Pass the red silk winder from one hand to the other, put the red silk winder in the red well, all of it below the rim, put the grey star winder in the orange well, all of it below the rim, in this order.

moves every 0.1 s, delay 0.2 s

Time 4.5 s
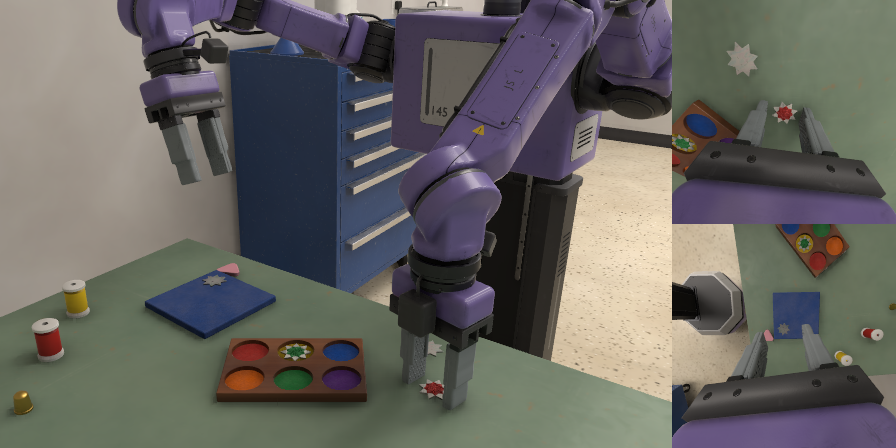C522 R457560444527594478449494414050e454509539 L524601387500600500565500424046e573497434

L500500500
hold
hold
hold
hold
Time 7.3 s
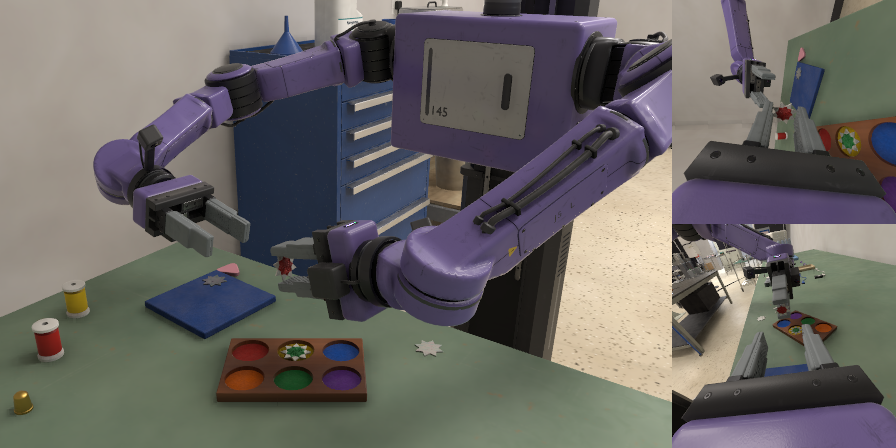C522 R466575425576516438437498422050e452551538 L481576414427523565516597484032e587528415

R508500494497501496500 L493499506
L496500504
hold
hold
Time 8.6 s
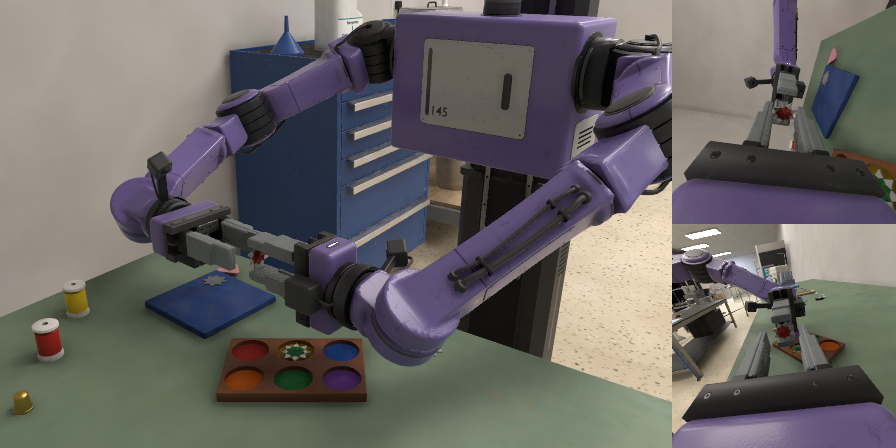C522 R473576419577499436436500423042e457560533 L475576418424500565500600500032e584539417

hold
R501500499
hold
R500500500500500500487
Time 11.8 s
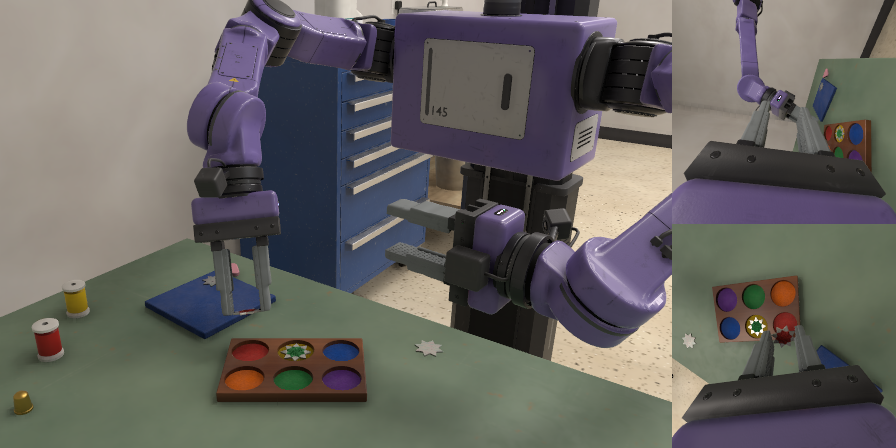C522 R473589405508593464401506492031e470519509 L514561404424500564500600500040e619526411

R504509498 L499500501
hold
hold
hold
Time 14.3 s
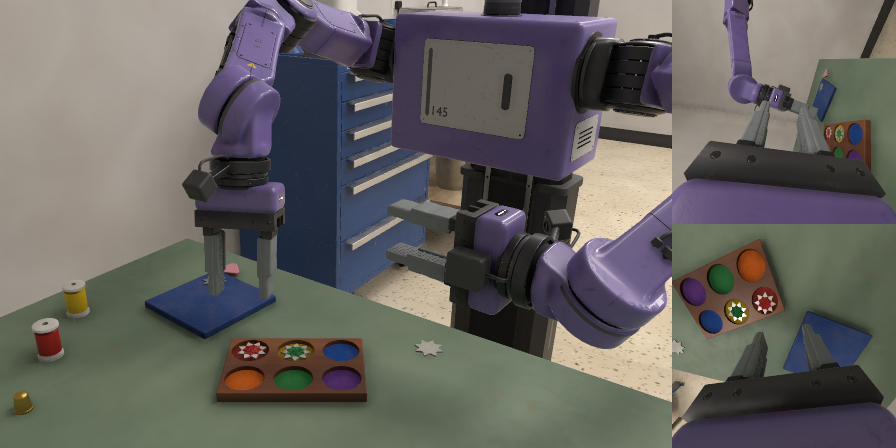C522 R469587417498599483402501518050e475512508 L514561404424500565500600500040e619526411

R471514557510517498500
R477523545509516498500
R483527530508513498500
R491524516506509498500
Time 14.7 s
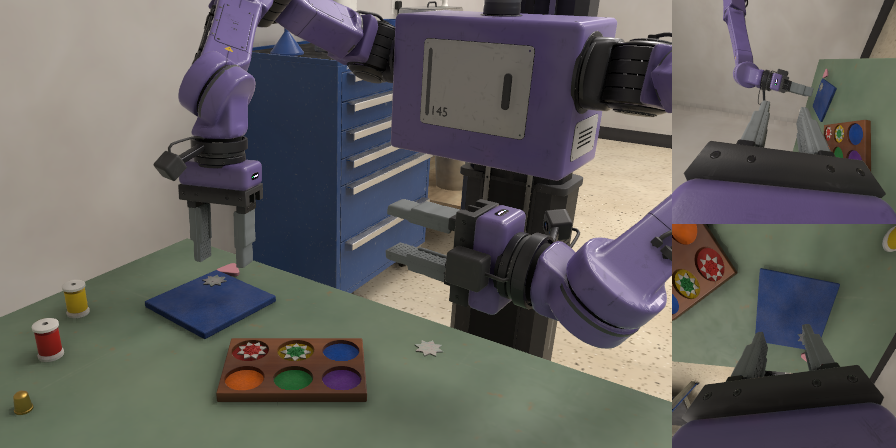C522 R460587437498600493406501535050e467504520 L514561404424500565500600500040e619526411

R496516507
R499508502
R500503501
hold
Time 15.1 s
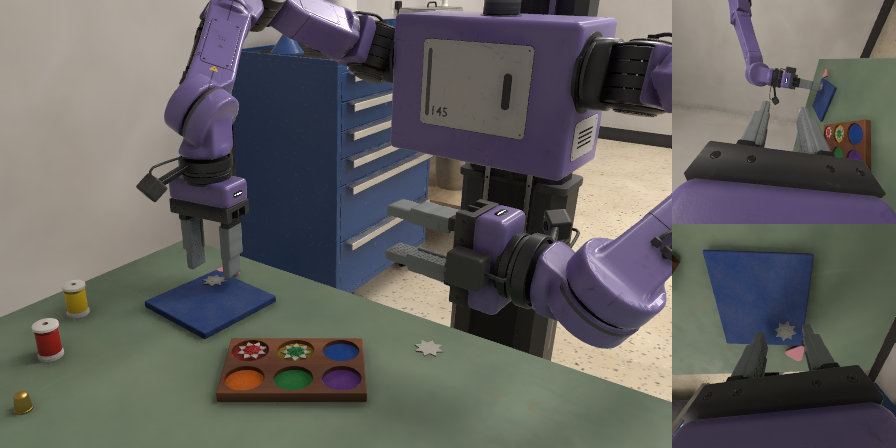C522 R456594444500600499411500546050e464507522 L514561404424500565500600500040e619526411

hold
hold
hold
R500501500500500500495
R500503500
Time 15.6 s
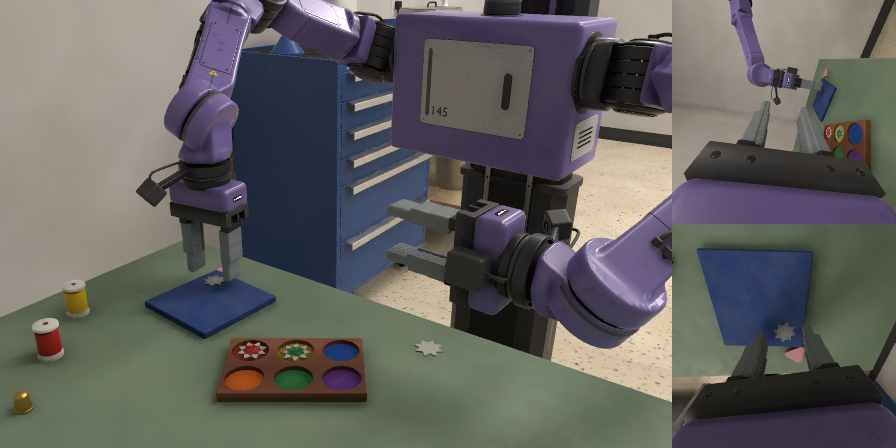C522 R456595445500600500411500546050e464507521 L514561404424500565500600500040e619526411

R499506500500499500500
R499507501
R499507501
R500506501
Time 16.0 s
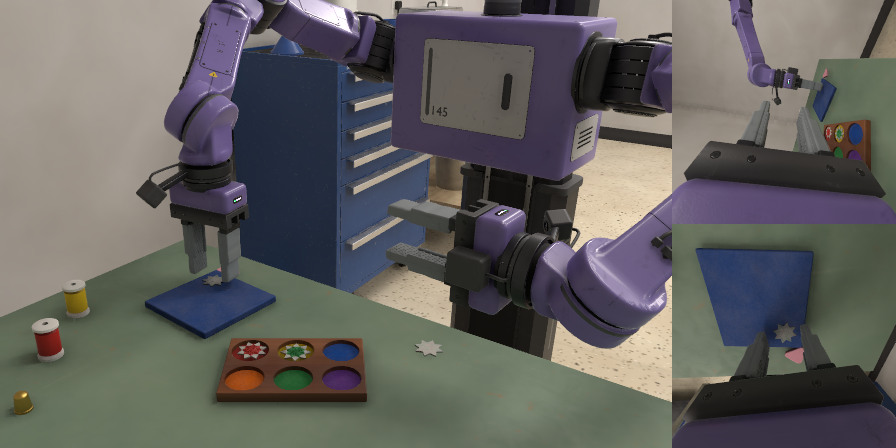C522 R456596445500600500411500546045e464508521 L514561404424500565500600500040e619526411

R500505500
R500504500
R500503500
R500503500
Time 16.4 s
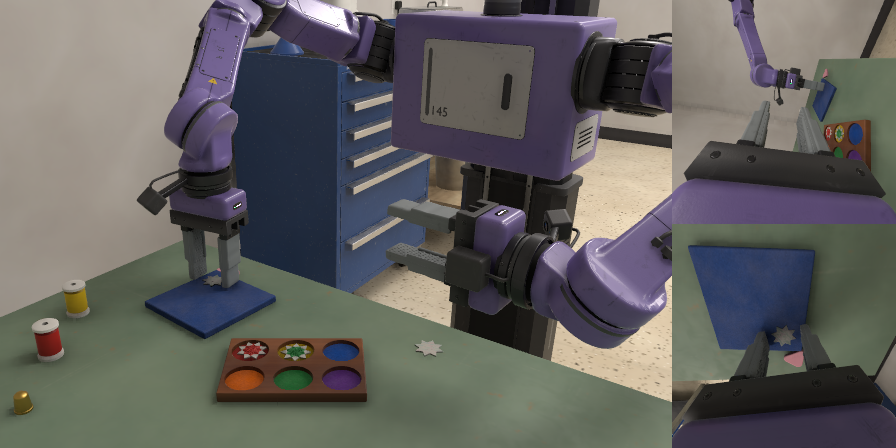C522 R456598445500600500411500546045e464509521 L514561404424500565500600500040e619526411

R500503500
R500500500
hold
hold
hold
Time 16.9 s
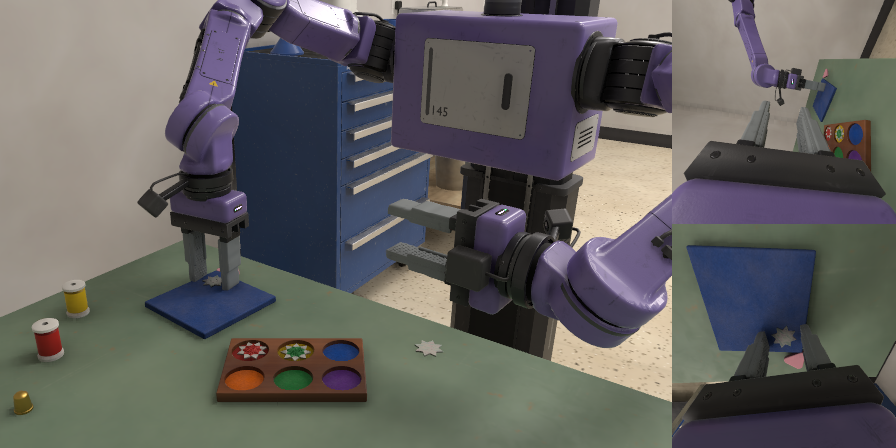C522 R456599445500600500411500546046e464509521 L514561404424500565500600500040e619526411

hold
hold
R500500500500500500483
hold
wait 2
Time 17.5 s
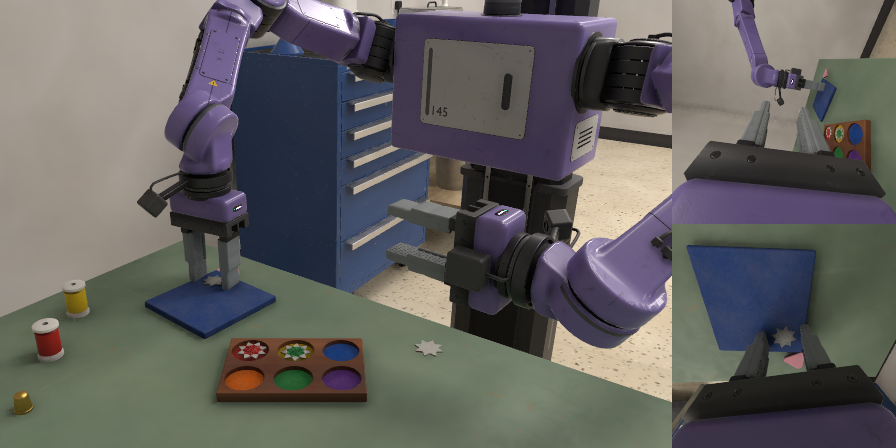C522 R456599445500600500411500546043e464509521 L514561404424500565500600500040e619526411

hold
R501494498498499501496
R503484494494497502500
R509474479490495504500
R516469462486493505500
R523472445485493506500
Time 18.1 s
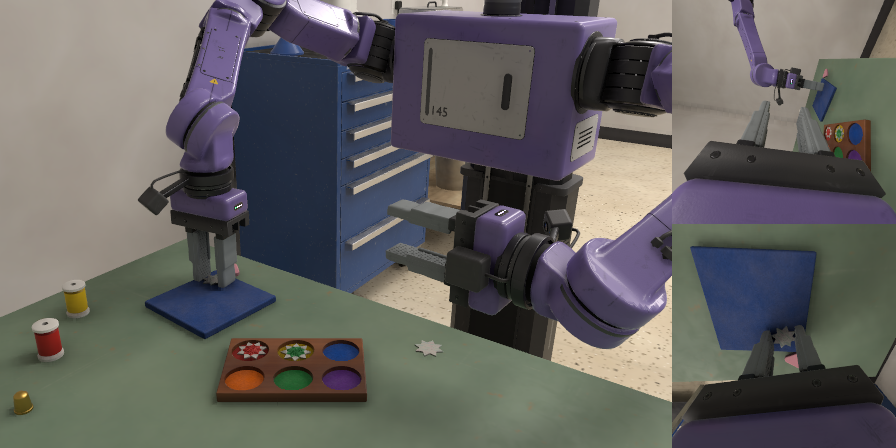C522 R456597444499600499411500545032e463508522 L514561404424500565500600500040e619526411

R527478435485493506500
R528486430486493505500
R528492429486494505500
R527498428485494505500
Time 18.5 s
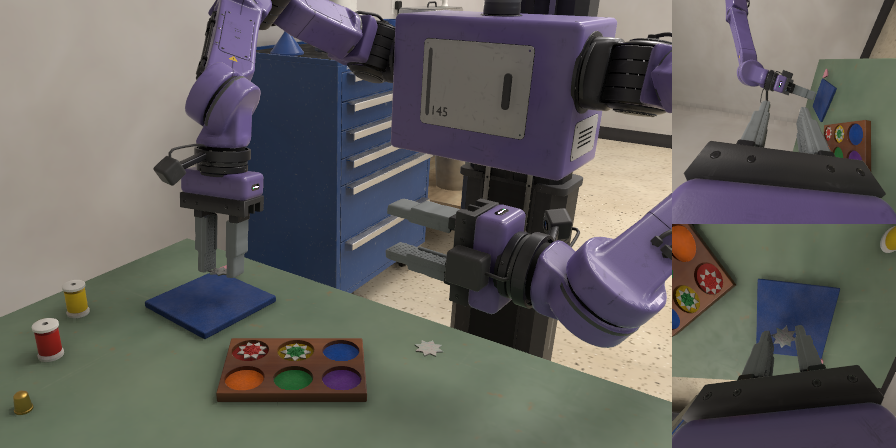C522 R462588430494598483407501538032e467506518 L514561404424500565500600500040e619526411

R526504428484493505500
R522511435485493505500
R516517446485493505500
R509517463488495504500
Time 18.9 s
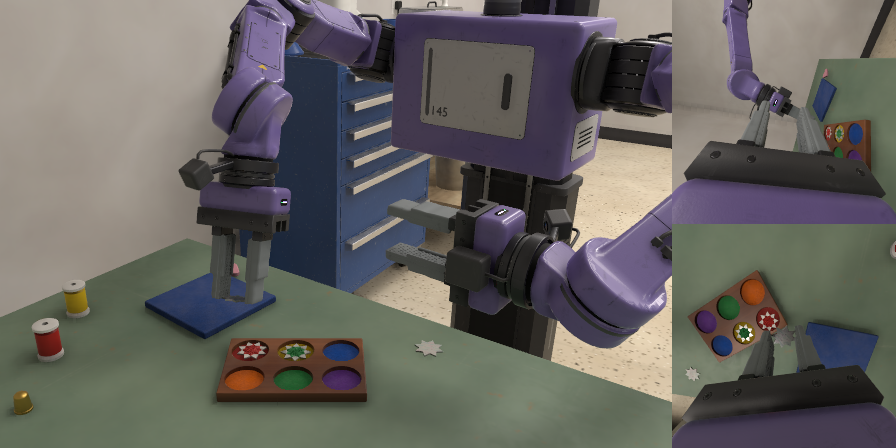C522 R471587407491594468405501531032e477514506 L514561404424500564500600500040e619526411

R504513478492497503500
R500508490
hold
hold
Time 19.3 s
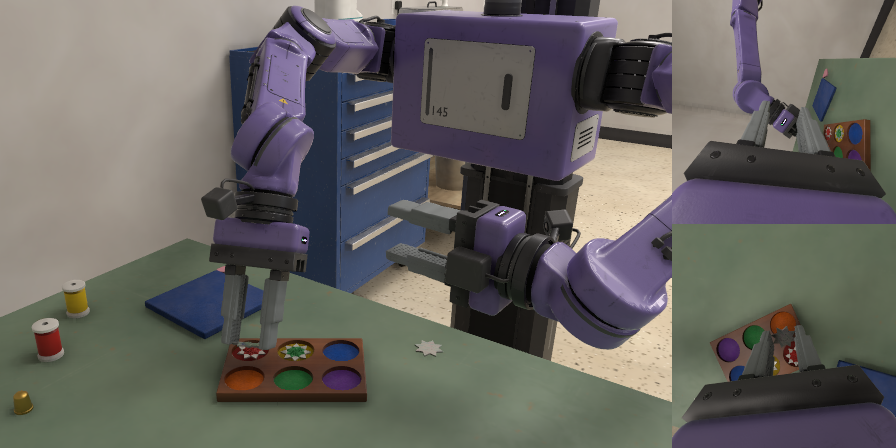C522 R475592392489589455403500525032e484524499 L514561404424500564500600500040e619526411

hold
R500501500
R499503497
R499507494499500500500
R498509492
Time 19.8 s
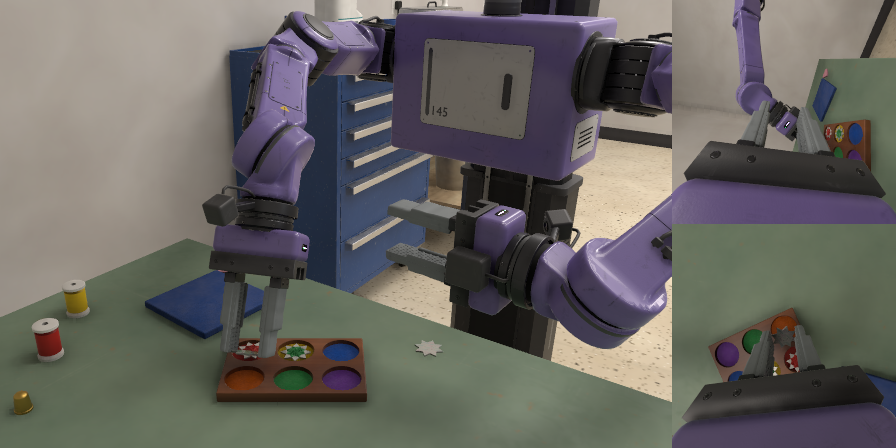C522 R475593391489588454403500524032e485525498 L514561404424500565500600500040e619526411

R499510492
R499507494499500501500
R499505496499500501510
R499502498499500501508
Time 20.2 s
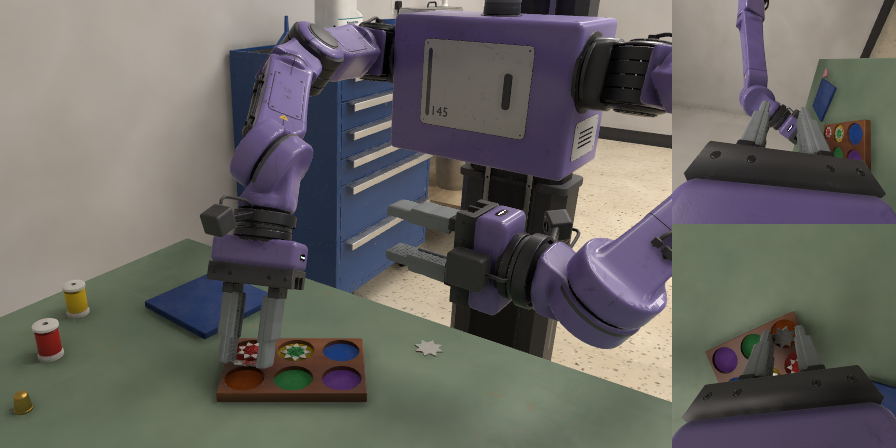C522 R474595389489588454403500524032e488529496 L514561404424500565500600500040e619526411

R499501499
hold
R500499501
R501493504
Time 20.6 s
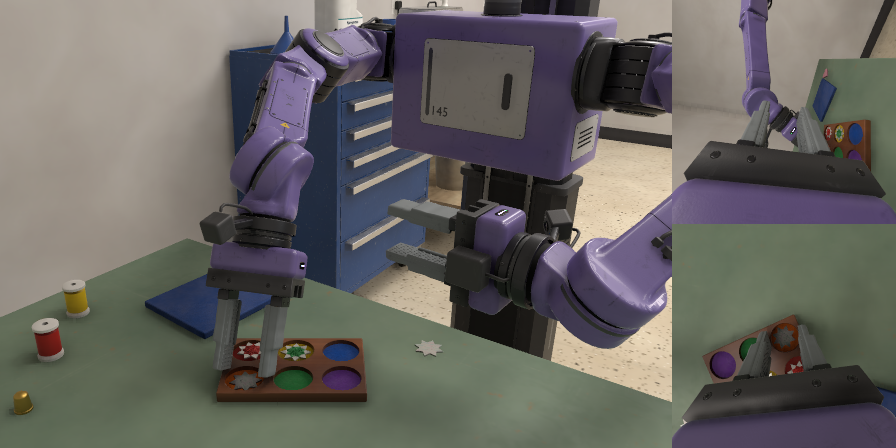C522 R474596388488587453403500524040e489531496 L514561404424500565500600500040e619526411

R502484508
R503472514
R505463519e481455516
R506456522
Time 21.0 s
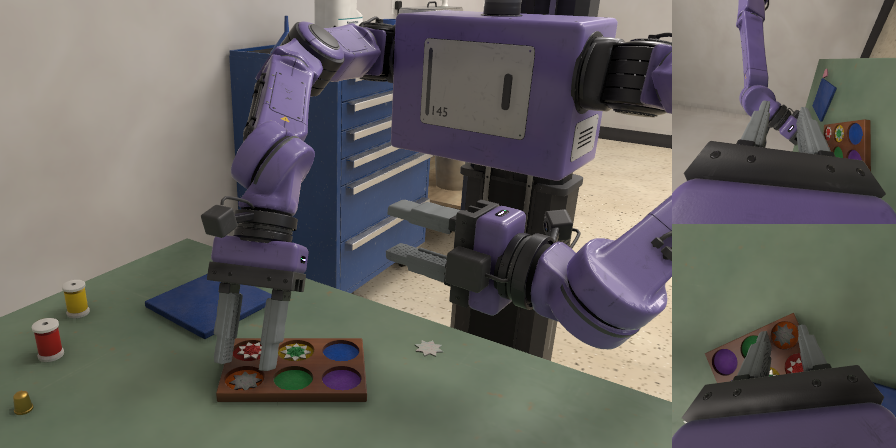C522 R474595389488587453403500524040e487529497 L514561404424500565500600500040e619526411

R506455522
R505460519
R504469515
R502481510
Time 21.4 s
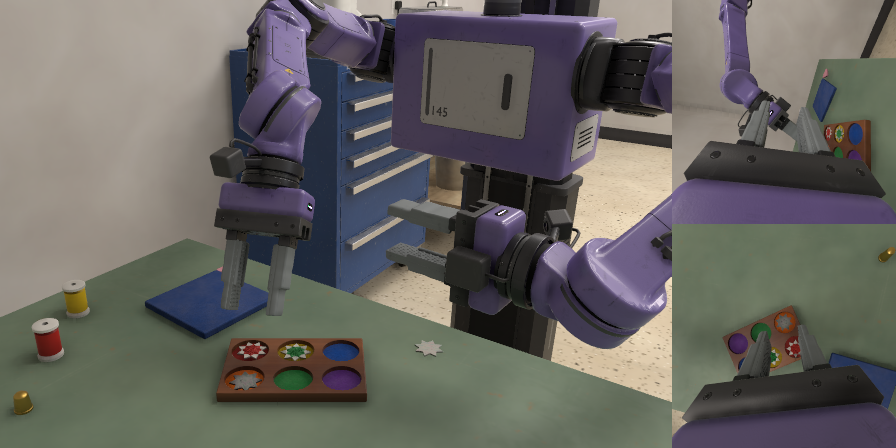C522 R476582395487587452403499524040e481514503 L514561404424500565500600500040e619526411

hold
hold
hold
hold
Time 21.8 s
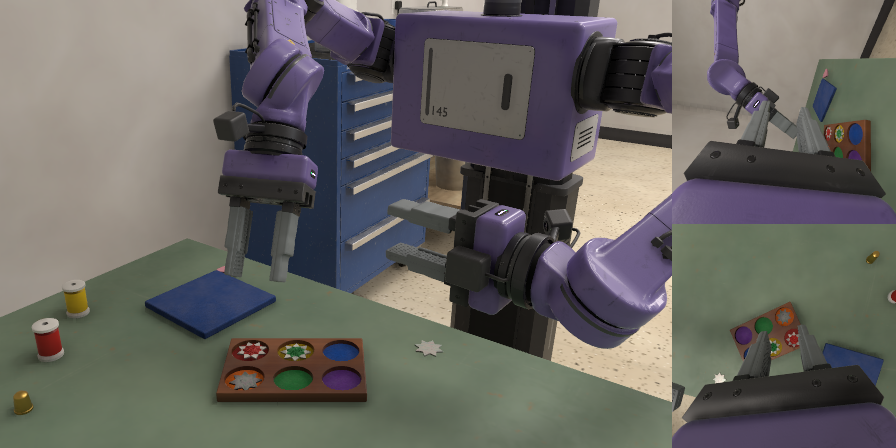C522 R477574399488587453403499524040e479507507 L514561404424500565500600500040e619526411

hold
hold
hold
hold
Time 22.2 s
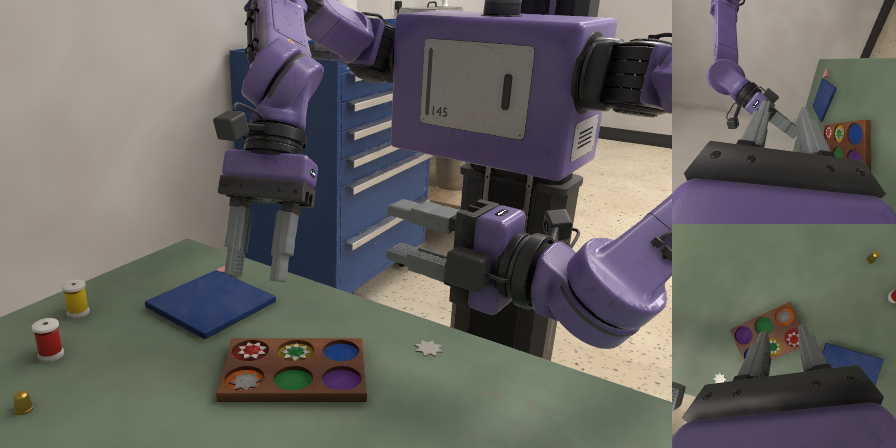C522 R477574399488587453403500524040e479507507 L514561404424500565500600500040e619526411

hold
hold
hold
hold
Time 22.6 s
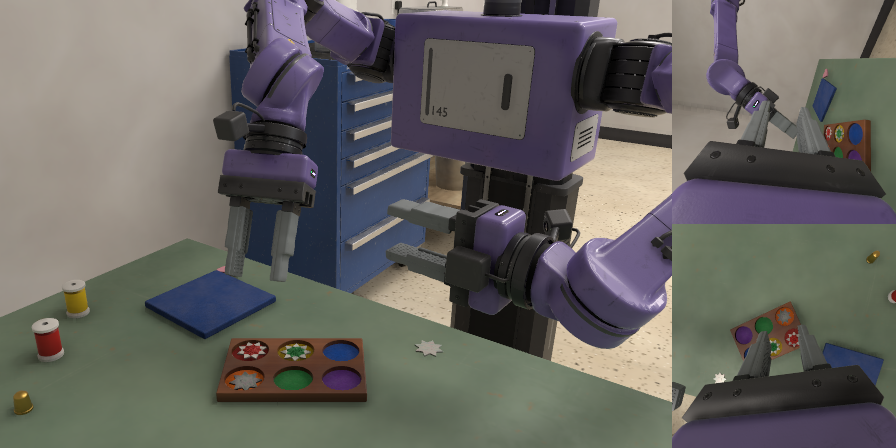C522 R477574399488587453403500524040e479507507 L514561404424500565500600500040e619526411

done
